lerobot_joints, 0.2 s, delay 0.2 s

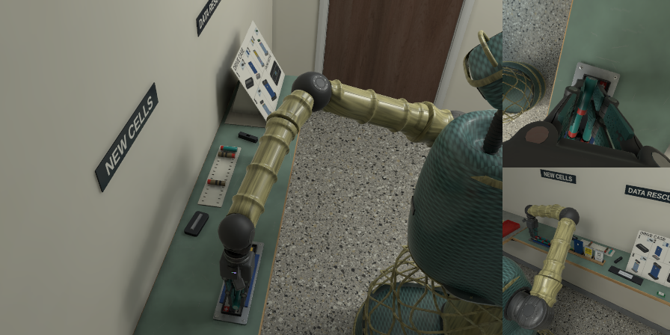R joints 115 -9 69 76 -58 -68 -12, 679 364 908, 0 10 -99, 100 -4 0, 17. Torso joints 512. Base. Camera 512 1038 1981, 13 -73 -67, -99 -16 -2
{"j1.pos": 114.5, "j2.pos": -9.2, "j3.pos": 68.6, "j4.pos": 76.3, "j5.pos": -57.9, "j6.pos": -67.6, "j7.pos": -11.9, "grip.pos": 16, "t1.pos": 512.1, "forward.pos": 0.0, "left.pos": 0.0, "turn_left.pos": 0.0}

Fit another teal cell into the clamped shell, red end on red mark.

{"j1.pos": 113.8, "j2.pos": -9.2, "j3.pos": 68.1, "j4.pos": 76.8, "j5.pos": -57.9, "j6.pos": -66.8, "j7.pos": -12.4, "grip.pos": 7, "t1.pos": 512.1, "forward.pos": 0.0, "left.pos": 0.0, "turn_left.pos": 0.0}
